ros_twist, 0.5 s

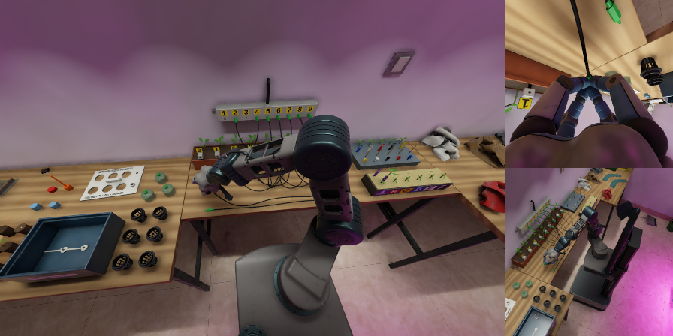R 457 304 125, 43 43 -79, -9 89 44, 0, tips 0 -12 160, 14 0 160, 0 8 157, -8 0 159. Base. Head -8 50. Camera 16 152 722, 64 -9 -77, -14 -99 0

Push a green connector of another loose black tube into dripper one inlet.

twist: {linear: {x: 0.050, y: -0.043, z: 0.018}, angular: {x: -0.01, y: 0.02, z: -0.71}}
gripper: {position: 0.000}
thumb: {thumb_x: 0.000, thumb_y: 0.020, thumb_z: -0.024}
index: {index_x: -0.022, index_y: 0.000, index_z: -0.042}
middle: {middle_x: 0.000, middle_y: -0.024, middle_z: -0.040}
ring: {ring_x: 0.022, ring_y: 0.000, ring_z: -0.042}
cmd_vel: {linear: {x: 0.000, y: 0.000}, angular: {z: 0.000}}
head: {pan: 0.00, tilt: 0.00}
